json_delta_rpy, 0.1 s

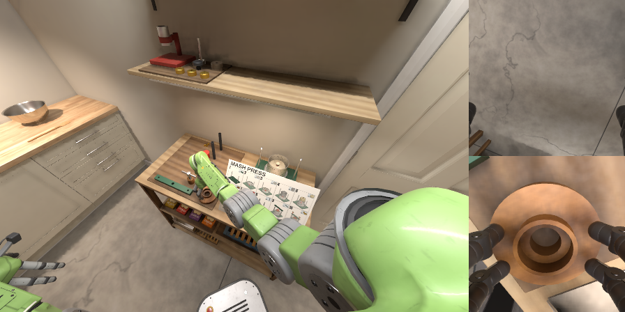R 603 -50 903, 0 0 -100, 33 -94 0, 70, tips 19 -43 147, 18 43 147, -18 43 147, -18 -43 147. L 421 540 1076, 27 6 -96, -49 -85 -19, 126, tips 18 74 147, 18 -74 147, -18 -74 147, -18 74 147. Base. Head -21 46. Camera 109 -27 1679, 65 -25 -72, -36 -93 0

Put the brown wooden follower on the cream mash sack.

{"right": {"position": {"x": -0.1, "y": 0.2, "z": -2.4}, "grip": 0.56}}
